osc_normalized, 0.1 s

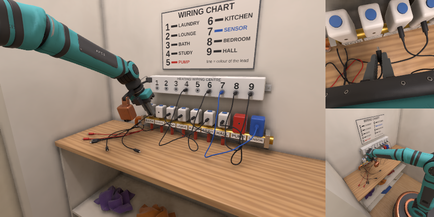R 813 -49 136, 42 -25 -87, -16 -97 20, 11. Camera 80 -456 366, 88 41 -25, 42 -91 -2

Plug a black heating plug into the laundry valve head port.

[0.009, -0.002, -0.004, 0.000, 0.000, 0.000, 1.00]
